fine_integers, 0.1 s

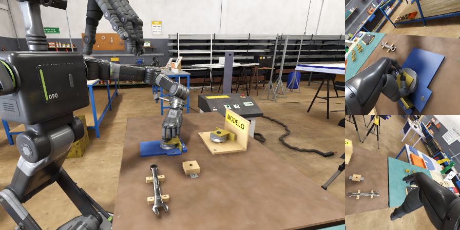R 492 -212 404, 0 0 -100, 100 0 0, 96, tips 15 -12 123, 21 106 124, 4 106 125, -13 107 122, -28 104 102. L 465 152 34, -1 1 -100, -5 100 1, 10, tips 17 -29 106, 20 -63 108, 7 -45 64, -10 -42 57, -22 -42 52. Base. Camera 728 -525 394, -32 89 -32, 94 34 -1
49241,-21215,40436,-22224,-22192,-53,9600,1494,-1202,12307,2111,10564,12424,395,10632,12533,-1255,10667,12163,-2815,10435,10223,46456,15166,3356,711,-31303,-156,972,1682,-2929,10648,1980,-6305,10753,652,-4496,6410,-979,-4248,5679,-2221,-4176,5194,0,0,0

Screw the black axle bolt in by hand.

49269,-21247,40389,-22221,-22187,-50,9600,1492,-1200,12307,2112,10562,12425,393,10631,12533,-1256,10666,12164,-2816,10434,10224,46495,15303,3451,6683,-30645,-67,989,1693,-2921,10650,1780,-6405,10753,652,-4296,7110,-982,-4076,6039,-2121,-3976,5694,4,-7,1
